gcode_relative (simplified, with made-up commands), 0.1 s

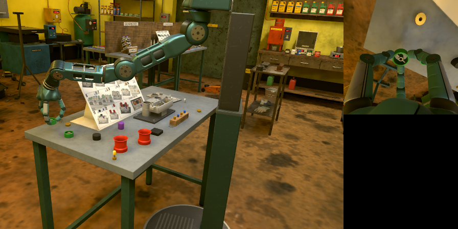R 649 240 66, 0 0 -100, -97 23 0, 34, tips 0 -26 152, 22 13 152, -22 13 152. Base. Camera -100 1228 545, 19 -92 -35, -97 -22 7

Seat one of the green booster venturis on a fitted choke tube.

G91 G1 X0.0 Y0.1 Z8.9 A0.0 B0.0 C0.0 S20.0
